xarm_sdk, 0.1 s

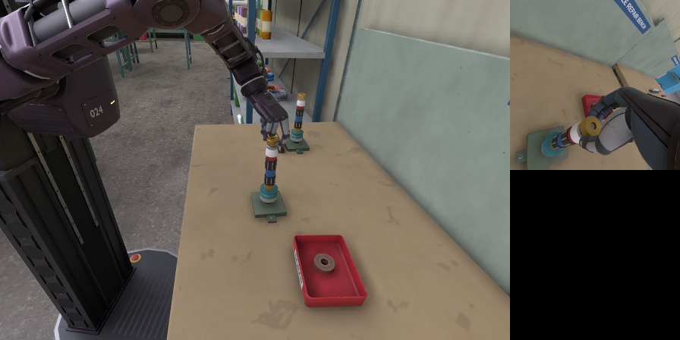R 512 49 215, 0 0 -100, 83 -56 0, 29, tips 13 18 105, 20 59 106, 5 60 105, -8 35 47, -18 35 43. Camera 521 -537 506, -7 83 -55, 99 11 3
arm.set_servo_cartesian([511.6, 49.0, 215.1, 179.7, 0.1, 56.2])
arm.set_gripper_position(308)
arm.move_thumb(12.9, 17.8, 104.9)
arm.move_index(20.2, 59.0, 106.0)
arm.move_middle(4.7, 60.2, 105.4)
arm.move_ring(-7.8, 34.7, 47.3)
arm.move_little(-18.3, 34.8, 43.1)

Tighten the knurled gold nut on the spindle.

arm.set_servo_cartesian([511.7, 48.9, 215.8, 180.2, -0.1, 85.8])
arm.set_gripper_position(443)
arm.move_thumb(12.5, 11.5, 104.9)
arm.move_index(20.2, 66.9, 105.5)
arm.move_middle(4.7, 66.0, 105.4)
arm.move_ring(-7.8, 33.7, 52.3)
arm.move_little(-18.4, 33.8, 45.5)
